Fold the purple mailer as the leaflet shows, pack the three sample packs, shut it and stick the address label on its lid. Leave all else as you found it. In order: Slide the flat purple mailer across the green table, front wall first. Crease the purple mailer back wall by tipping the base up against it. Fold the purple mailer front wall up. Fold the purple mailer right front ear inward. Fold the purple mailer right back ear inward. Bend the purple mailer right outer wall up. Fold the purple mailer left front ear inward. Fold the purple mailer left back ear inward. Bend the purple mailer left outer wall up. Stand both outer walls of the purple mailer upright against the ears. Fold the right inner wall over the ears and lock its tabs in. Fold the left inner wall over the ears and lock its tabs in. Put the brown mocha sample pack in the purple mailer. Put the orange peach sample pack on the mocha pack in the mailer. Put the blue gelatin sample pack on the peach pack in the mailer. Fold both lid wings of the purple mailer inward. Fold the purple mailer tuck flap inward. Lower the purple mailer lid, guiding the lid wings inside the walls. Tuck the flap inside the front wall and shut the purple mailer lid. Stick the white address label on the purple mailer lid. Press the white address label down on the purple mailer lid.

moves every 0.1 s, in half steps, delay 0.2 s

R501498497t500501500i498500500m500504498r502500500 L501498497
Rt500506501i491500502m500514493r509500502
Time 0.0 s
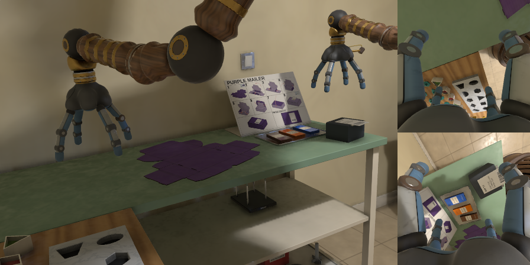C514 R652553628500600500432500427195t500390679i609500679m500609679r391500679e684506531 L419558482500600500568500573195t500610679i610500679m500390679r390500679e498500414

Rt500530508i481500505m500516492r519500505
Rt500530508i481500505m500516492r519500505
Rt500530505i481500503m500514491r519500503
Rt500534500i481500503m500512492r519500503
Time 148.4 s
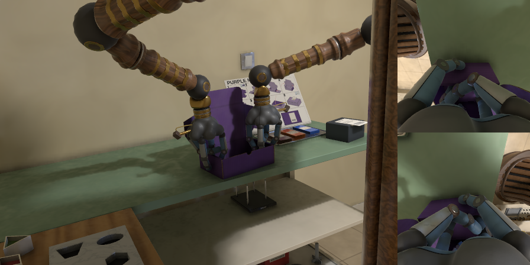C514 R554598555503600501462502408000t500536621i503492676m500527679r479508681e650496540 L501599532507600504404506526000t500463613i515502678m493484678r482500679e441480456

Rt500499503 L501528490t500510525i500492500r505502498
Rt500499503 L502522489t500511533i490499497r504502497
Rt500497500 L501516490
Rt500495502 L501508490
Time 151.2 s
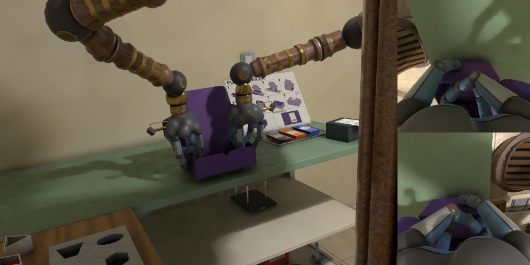C514 R538593547504600501451503413000t500535622i503492676m500527679r479508681e635497542 L482594529506600503408505538000t500466620i520496681m492487676r481499680e430473447

B530500469
B523500476
B514500485
hold
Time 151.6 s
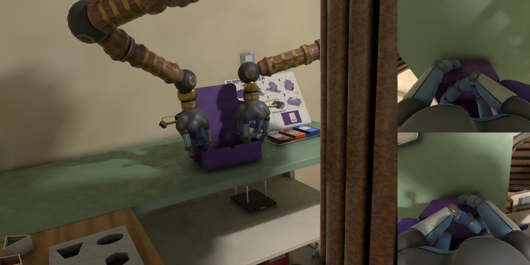C514 R548595565504600500442502418000t500535622i503492676m500527679r479508681e644497549 L490595553507600501412505547000t500466620i520496681m493487677r481499680e431473475

hold
hold
hold
hold
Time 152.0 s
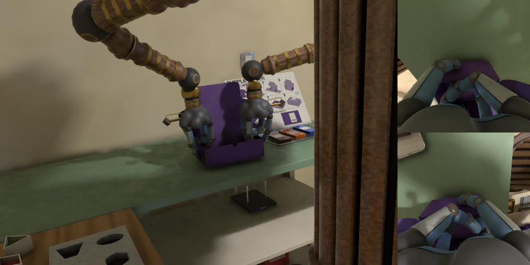C514 R550594566504600500441502419000t500535622i503492676m500527679r479508681e647497551 L492594555507600502413505548000t500466620i520496681m493487677r481499680e431473482

hold
hold
hold
hold
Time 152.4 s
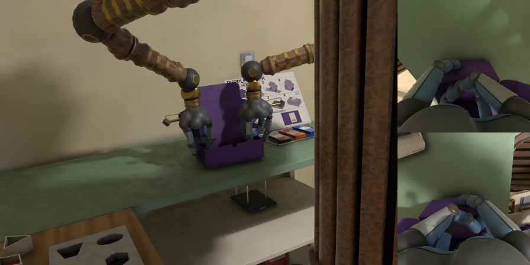C514 R550594567504600500441502419000t500535622i503492676m500527679r479508681e647497551 L492595556507600502413505548000t500466620i520496681m493487677r481499680e432473482

hold
R502502499 L502502499
R502506499 L502508499
R502510499 L502512499
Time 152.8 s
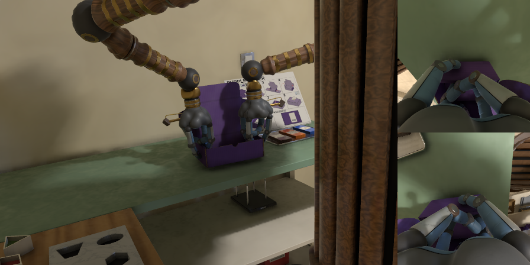C514 R550594567504600500441502419000t500535622i503492676m500527679r479508681e647497551 L492595556507600502413505548000t500466620i520496681m493487677r481499680e431473482

R502514499 L502516499
R502512499 L502514499
R503506498 L501508497
L501506497t500500502r502501499
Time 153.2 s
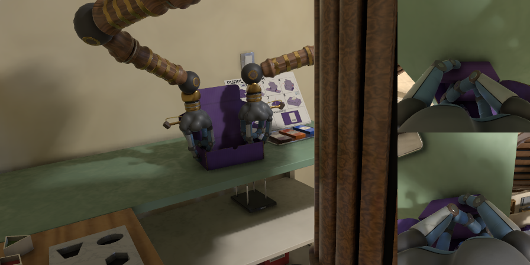C514 R550597567504600500441502419000t500535622i503492676m500527679r479508681e647498551 L492598556507600502413505548000t500466620i520496681m493487676r482499679e432475483

R501500497 Lt500501500r502502499
Lt500503499r504503498
R502500499 Lt500504501r505503498
Rt500499500i508500502m500508499r492500500 Lt500504501r506503497
Lt500503500i495497498r508503497
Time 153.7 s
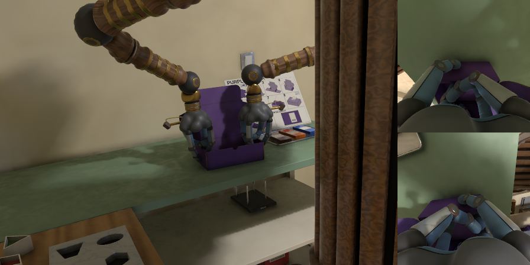C514 R550597567504600500441502419000t500535622i503492676m500527679r479507681e646499550 L492598556507600502413505548000t500466618i520496681m493488676r481500679e432476483

Ri508500501m500508499r492500500
Ri509500503m500510500r492499500
Ri506500502m501510500r491500500 Lt500493507r502499499
Rt500498498i503500502m501512501r488500501 Lt500494507r502498498
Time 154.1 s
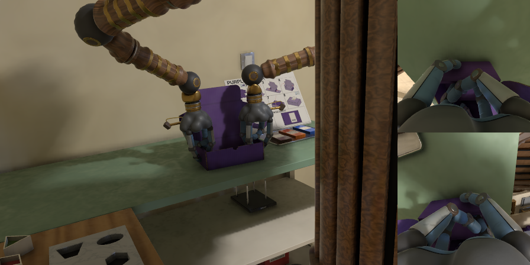C514 R550598567504600500441502419000t500534622i509492677m500533678r472507681e646499550 L493598556507600502413505549000t500470617i520497681m493489676r482501680e432476483

Rt500496500m503514502r491500502 Lt500495506
Rt500495501m503511503 Lt500499502i495498498m501507496r505500497
Rt500497499m503504503 Lt500503499m501509496r506502496
Rt500499496m503495502 Lt500507505r508504496
